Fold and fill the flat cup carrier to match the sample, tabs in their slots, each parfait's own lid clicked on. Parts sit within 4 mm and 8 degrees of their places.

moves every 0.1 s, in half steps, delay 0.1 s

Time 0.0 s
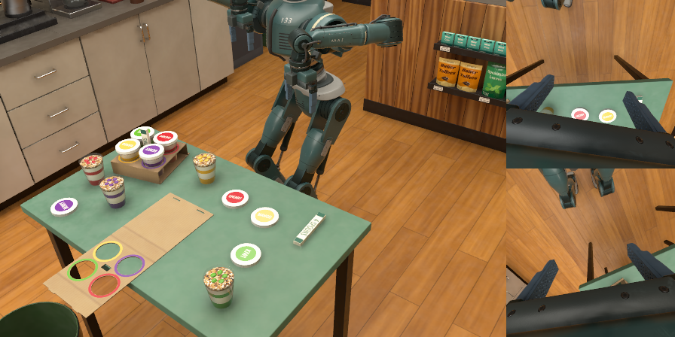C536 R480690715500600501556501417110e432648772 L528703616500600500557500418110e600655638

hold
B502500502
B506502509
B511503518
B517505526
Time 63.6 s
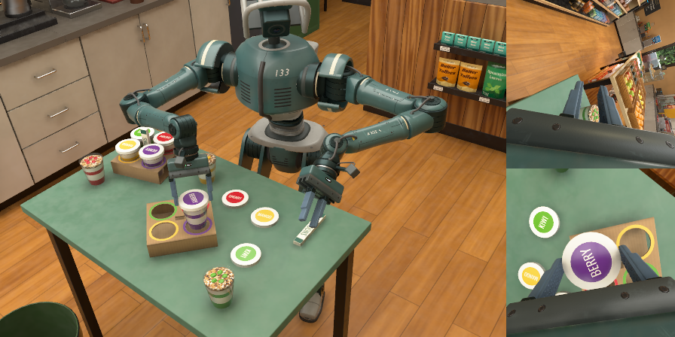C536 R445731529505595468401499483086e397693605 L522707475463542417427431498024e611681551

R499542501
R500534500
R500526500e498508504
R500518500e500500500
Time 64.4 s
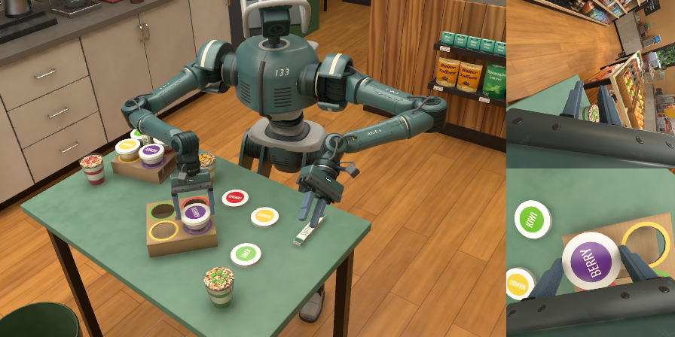C536 R445743529505594467401499483086e397697606 L522707476463542417427431498024e611681551

R500498500
hold
hold
hold
R500500500500500500509
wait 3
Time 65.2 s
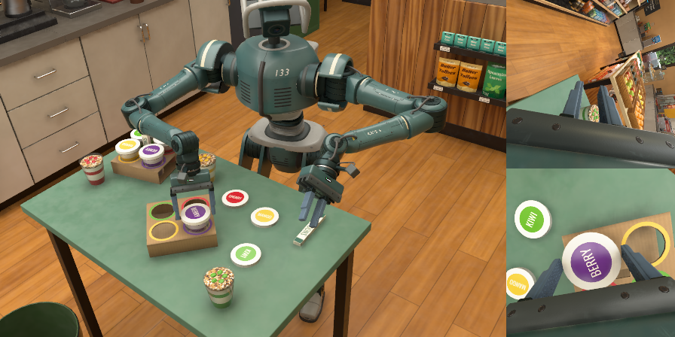C536 R445743529505594468401500483095e397697606 L522707476463542417427431498024e611681551

hold
hold
R500486500
R507470502500498500509
R525458509497488500500
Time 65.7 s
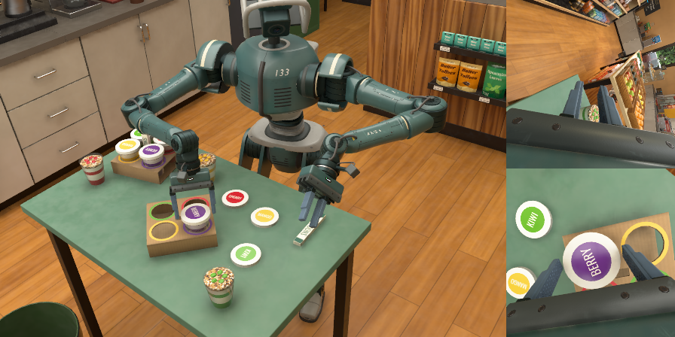C536 R445741529505594468402500483095e397697606 L522707476463542417427431498024e611681551

R545456518494478497500
R560466525493472496500
R571480529493468496500
R577492532494464494500
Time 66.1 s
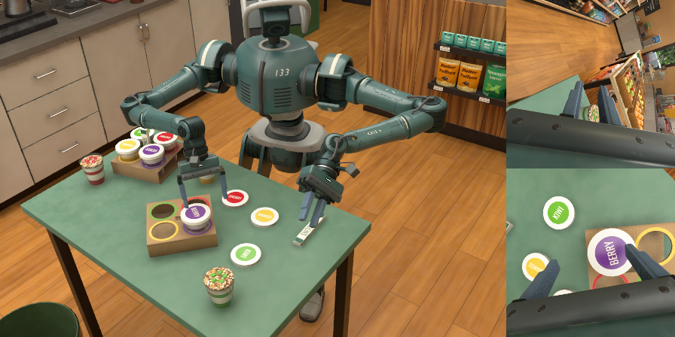C536 R456733533513593465406500467104e397694605 L522707476463542417427431498024e611681551

R578502533494464494500
R577516532493464496500
R576530533493464496500
R574542531493464496500
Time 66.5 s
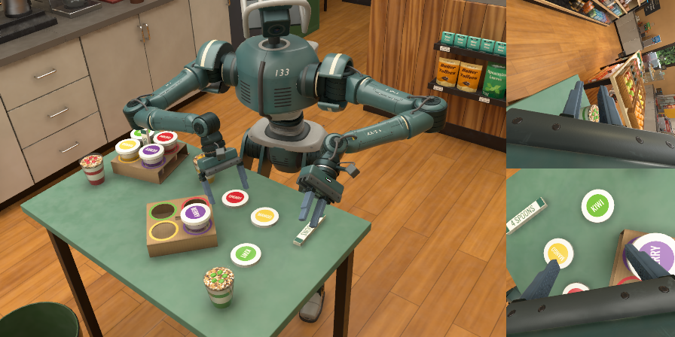C536 R472735540525590466418501443104e399697604 L522707476463542417427431498024e611681551

R574550531494466494500
R570552530494468494500
R563550528493470496500
R548540521494476497500
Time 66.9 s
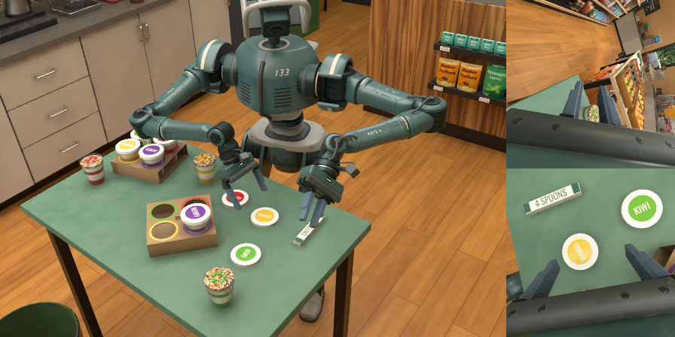C536 R488745547537588469435501424104e403704602 L522707476463542417427431498024e611681551

R531528515497484497500
R515514507
R506504503500498500500
hold
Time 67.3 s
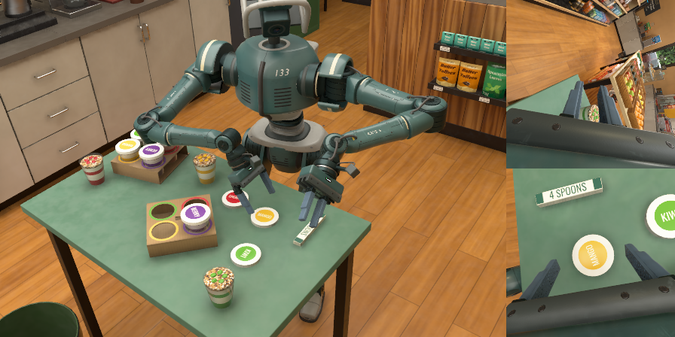C536 R494750550541587471443500418104e406709601 L522707476463542417427431498024e611681551

hold
R504516496
R509534492
R512550492
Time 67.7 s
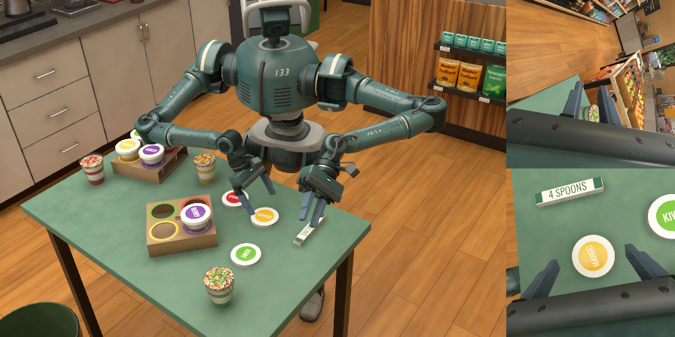C536 R494752549541587471443500418104e406709601 L522707476463542417427431498024e611681551

R510554493
R504548496
R501532499
R501516501
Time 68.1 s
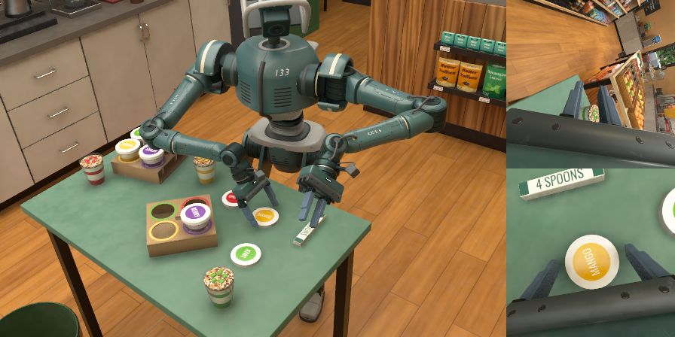C536 R496763548541587471443500418104e409715602 L522707476463542417427431498024e611681551

hold
hold
R500500500500500500480
hold
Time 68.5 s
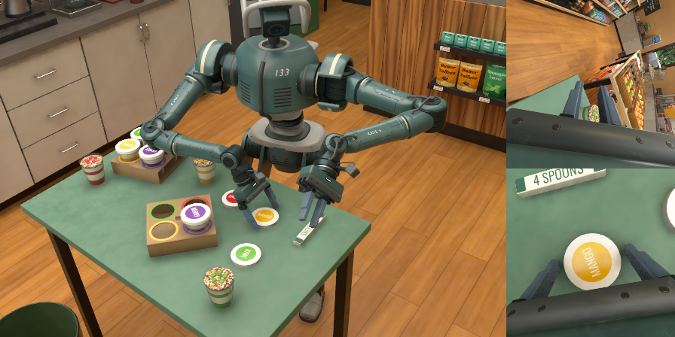C536 R496764548541587471443500418104e409716602 L522707476463542417427431498024e611681551

hold
hold
hold
hold
R499482499
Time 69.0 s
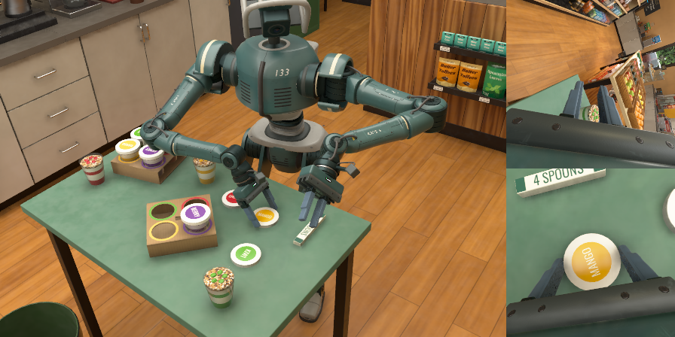C536 R496764548541587472443500418086e409716602 L522707476463542417427431498024e611681551

R496464501500498500500
R478446515500490500500
R461438532500482500500
R442438544500474500500
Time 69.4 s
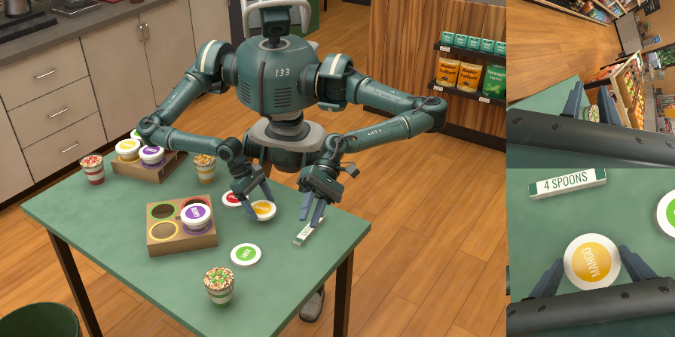C536 R493755550542587473447500415086e407712602 L522707475463542417427431498024e611681551

R432442551501468499500
R429444554501464499500
R428446555500464500500
R427448556501464501500
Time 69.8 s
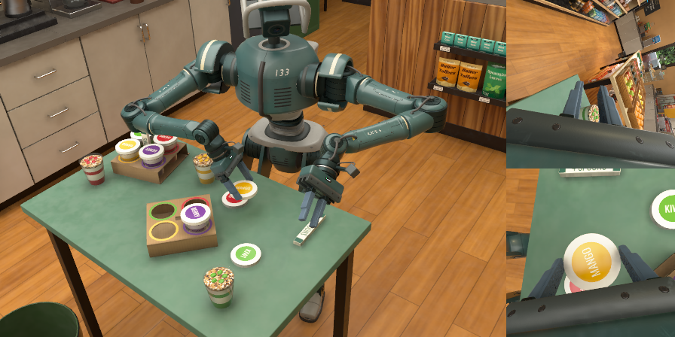C536 R479743561548586484468500405086e394704612 L522707476463542417427431498024e611681551

R424452559501464501500e455464565
R422468560500464500500e460472571
R421484559501462499500
R419494560503462500500
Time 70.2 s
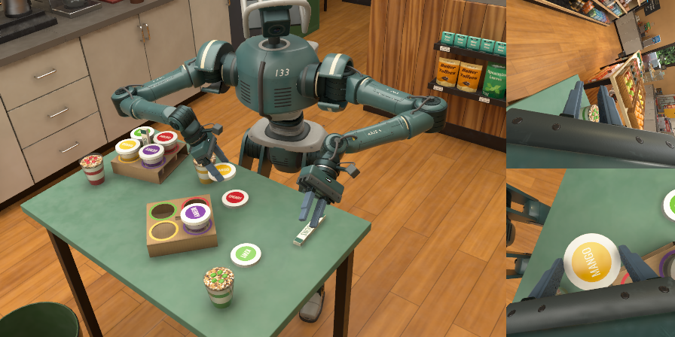C536 R463734573550587496493499400086e384697627 L522707476463542417427431498024e611681551

R418500559501462501500
R419502560501462501500
R419502560503464500500
R422502558501466499500
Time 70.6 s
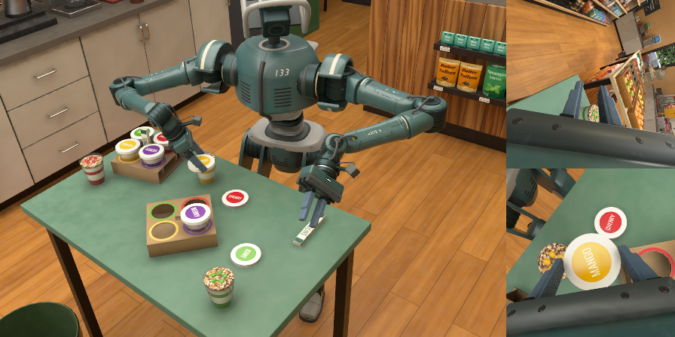C536 R446734586549587510521500402086e379695642 L522707476463542417427431498024e611681551

R429502551500468500500
R445500538501476501500
R465500525501484501500
R483500511
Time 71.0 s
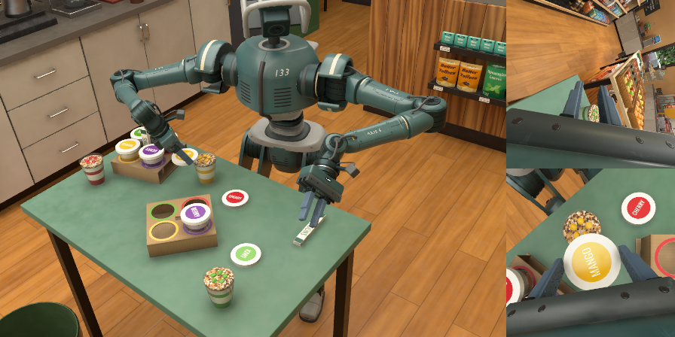C536 R432734596546586520540500408086e378693653 L522707476463542417427431498024e611681551

hold
hold
R500502500
R501502501
R511504506502498496500
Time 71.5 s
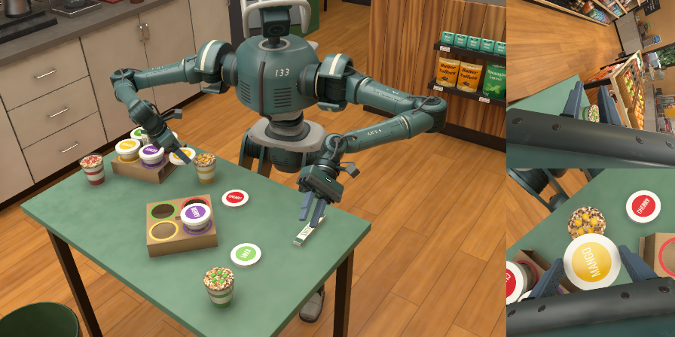C536 R431734596546587521542500409086e378693654 L522707476463542417427431498024e611681551

R525506512504498493500
R543508519506500489500
R556510524507500485500e500506503
R553510524506500483500e501504501
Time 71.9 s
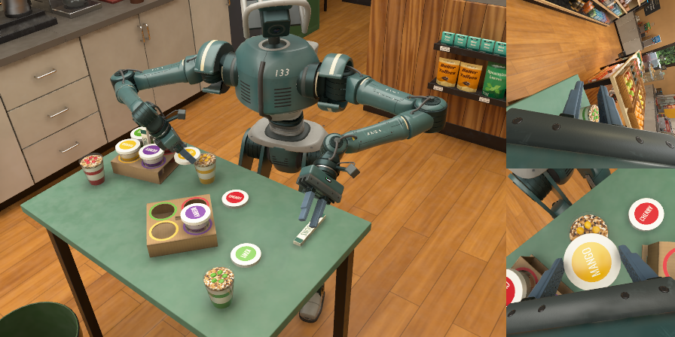C536 R436735599549584524543500409086e378694654 L522707476463542417427431498024e611681551

R543510519506500486500
R527512513
R517514509
R511514506499500501500
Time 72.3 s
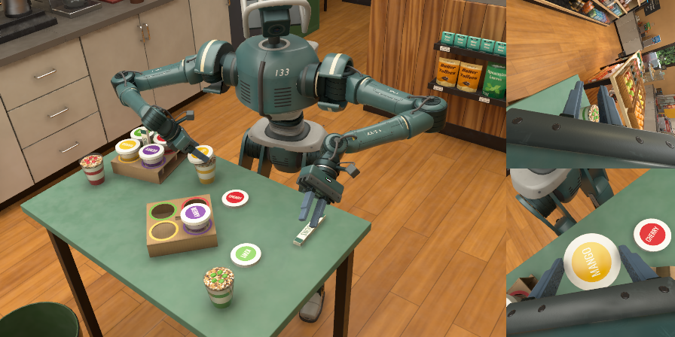C536 R445737603557578527543500409086e378696654 L522707476463542417427431498024e611681551

R508512503498500504500
R507510502496500510500
R507510502494500514500
R504508502491500517500
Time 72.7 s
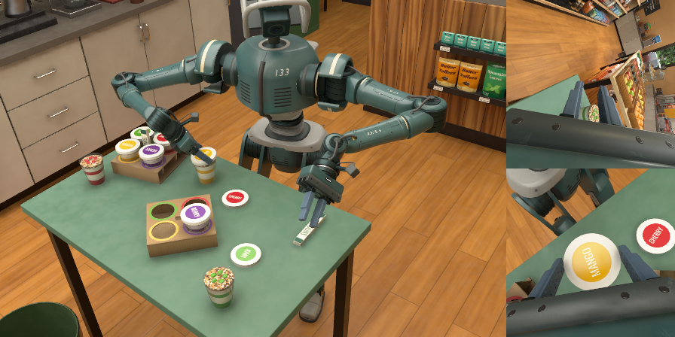C536 R447740604554580526543500410086e378696654 L522707476463542417427431498024e611681551

R500508500493500515500
R500506500496502510500
R500502500
hold
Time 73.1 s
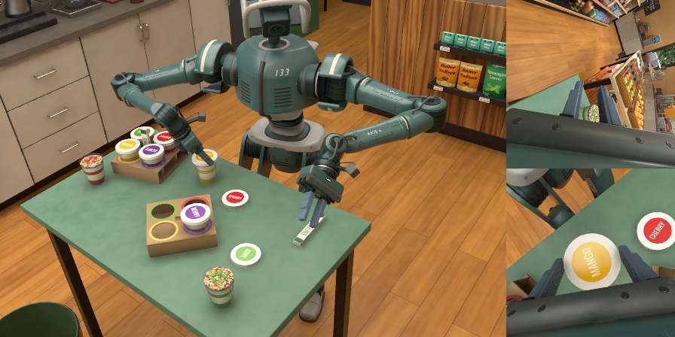C536 R448742604546586521542500409086e378696653 L522707476463542417427431498024e611681551

hold
R500500500500500500510
hold
hold
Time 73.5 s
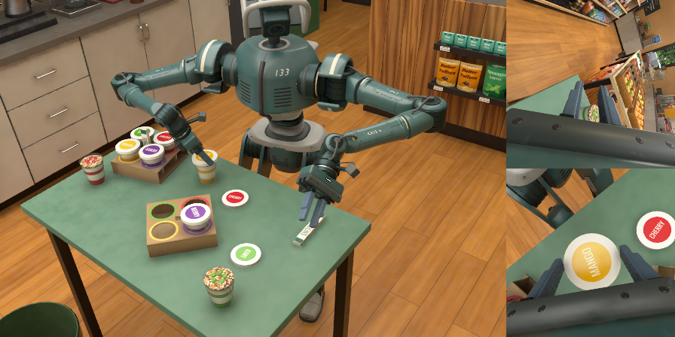C536 R448742604545587521542500409093e378696653 L522707476463542417427431498024e611681551

hold
R500498500
R501484501
R504470502
R504478502
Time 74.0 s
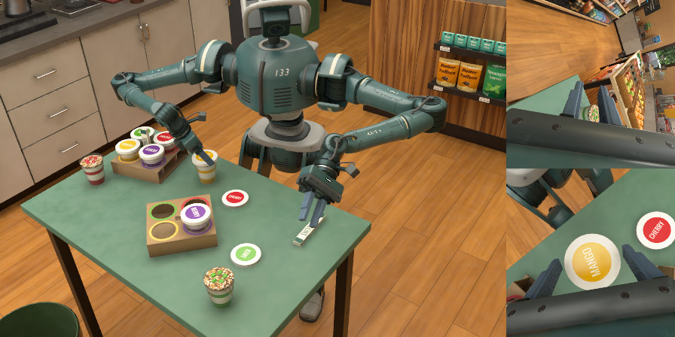C536 R448740604545586521542500409096e378696653 L522707476463542417427431498024e611681551

R503492500
hold
R500500500500498500468
hold
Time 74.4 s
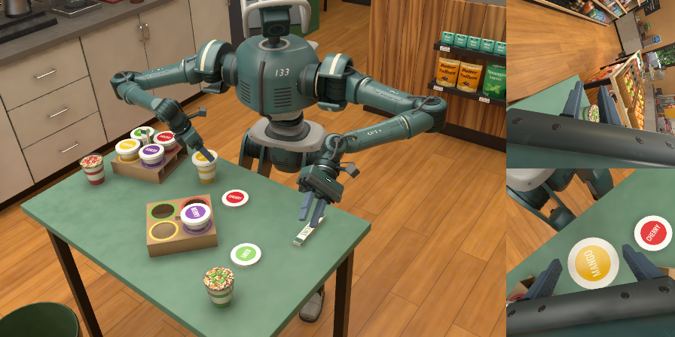C536 R448737604545587521542500409096e378695652 L522707476463542417427431498024e611681551

R500500500500500500500
hold
hold
hold
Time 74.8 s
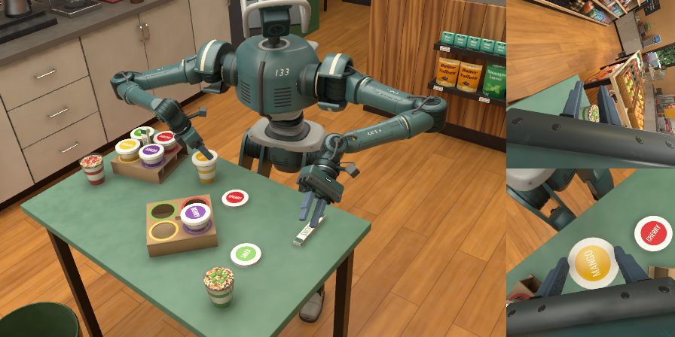C536 R449737604545587521542500409067e378695652 L522707476463542417427431498024e611681551

R500502500
R500508500
R500514500
R500516500
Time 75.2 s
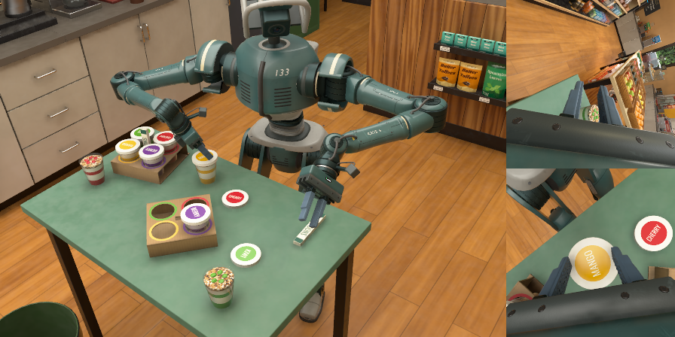C536 R449738604545587521542500409064e378695652 L522707476463542417427431498024e611681551

R500518500
R500520500
R499524499
R499524499
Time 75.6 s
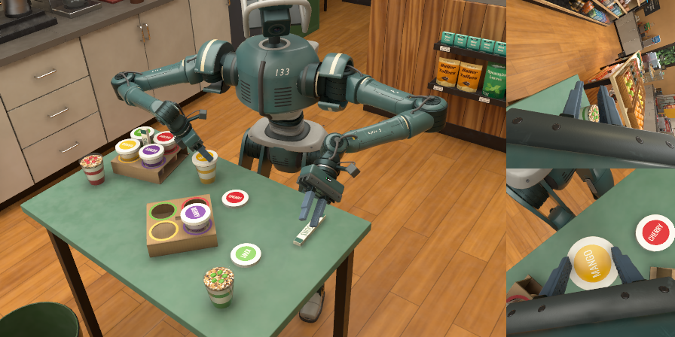C536 R449740605546586521542500409064e378696652 L522707476463541417427431498024e611681551

hold
hold
R500504500
R500486500499500501536
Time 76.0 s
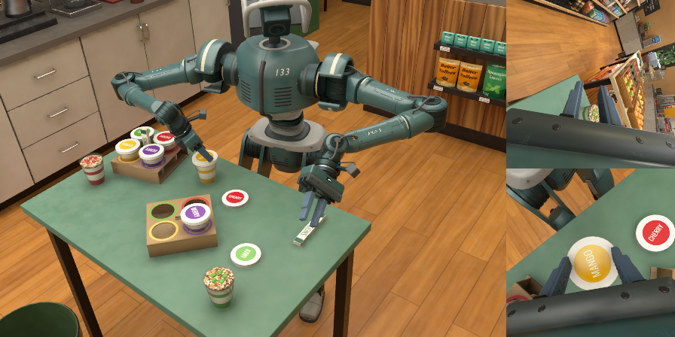C536 R449740605546586522542500409064e378696652 L522707476463541417427431498024e611681551

R500482500
hold
hold
hold
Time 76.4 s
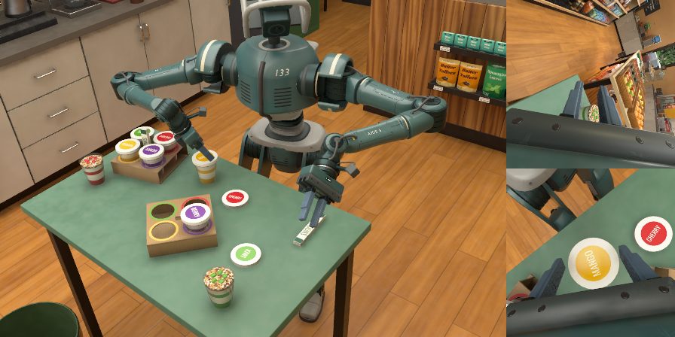C536 R449737605545586521542500409091e378695652 L522707476463542417427431498024e611681551

hold
R500502500
R499512499
R496524498
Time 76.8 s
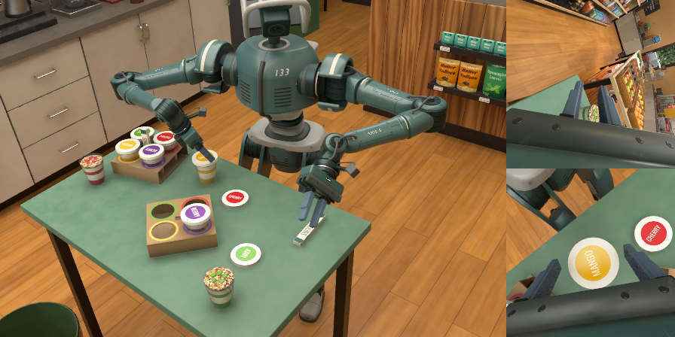C536 R448738605545587521542500409100e378695652 L522707476463542417427431498024e611681551

R496526498
R499522499
R499512499
hold
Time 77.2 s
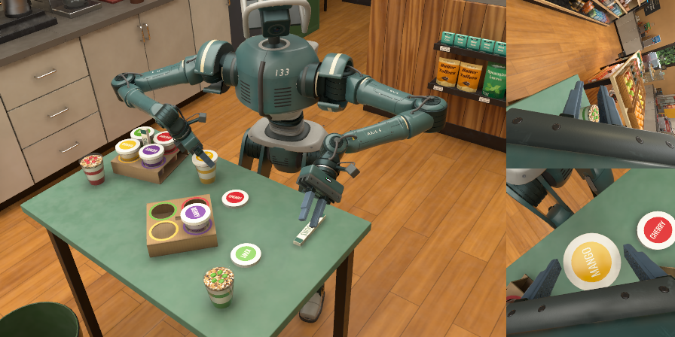C536 R448743604546586521542500409100e378697653 L522707476463542417427431498024e611681551

R500500500
R500500500500500500484
hold
hold
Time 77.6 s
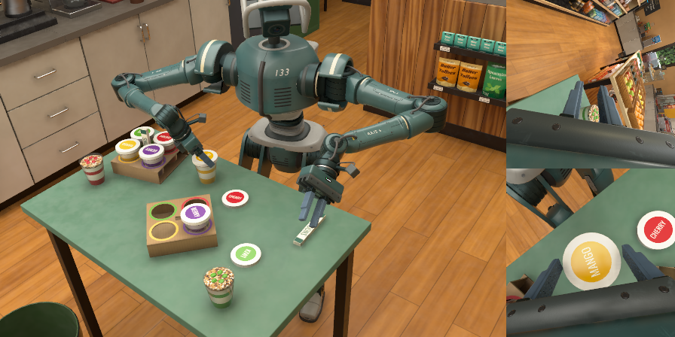C536 R448743604546586521543500409091e378697653 L522707476463542417427431498024e611681551

hold
hold
R500500500500500500497
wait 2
R500482500
R499464496500504500500
R486450474500512500500
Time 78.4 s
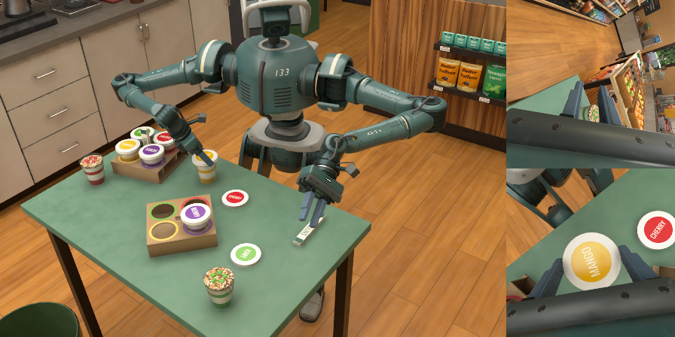C536 R448742604545586521543500409086e378697653 L522707476463542417427431498024e611681551

R473446451500522500500e497476489
R463450433500530500500
R458458424500536500500
R455462421500538500500
